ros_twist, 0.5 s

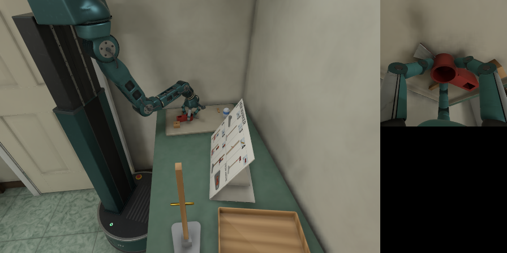R 299 383 750, -17 4 -98, -78 -61 11, 43, tips 0 -30 151, 27 15 151, -25 15 151. Base. Camera 624 -687 1517, -23 76 -61, 96 26 -4

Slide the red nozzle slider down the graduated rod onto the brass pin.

twist: {linear: {x: 0.000, y: 0.000, z: 0.043}, angular: {x: 0.00, y: 0.00, z: 0.00}}
gripper: {position: 0.028}
thumb: {thumb_x: 0.000, thumb_y: 0.000, thumb_z: 0.000}
index: {index_x: 0.002, index_y: -0.001, index_z: 0.001}
middle: {middle_x: 0.000, middle_y: 0.000, middle_z: 0.000}
cmd_vel: {linear: {x: 0.000, y: 0.000}, angular: {z: 0.000}}
